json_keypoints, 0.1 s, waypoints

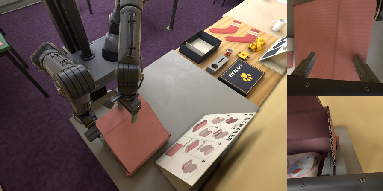R 493 -228 113, 97 -2 -24, -3 -100 -2, 2. L 471 -95 245, 3 -14 -99, -100 1 -3, 80. Base. Camera 729 -251 832, -39 39 -83, 68 73 2
{"right": {"points": [376.2, -225.7, 141.7, 492.9, -217.1, 112.9, 492.3, -239.4, 112.5]}, "left": {"points": [467.6, -77.4, 363.6, 421.4, -93.9, 243.2, 521.5, -95.2, 246.6]}, "base": [0.0, 0.0, 0.000]}

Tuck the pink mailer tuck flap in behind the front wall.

{"right": {"points": [377.0, -225.0, 143.9, 493.4, -217.6, 114.1, 492.9, -237.6, 113.8]}, "left": {"points": [461.8, -76.9, 349.3, 416.0, -93.7, 228.8, 516.1, -94.9, 232.5]}, "base": [-0.4, -0.1, 0.000]}
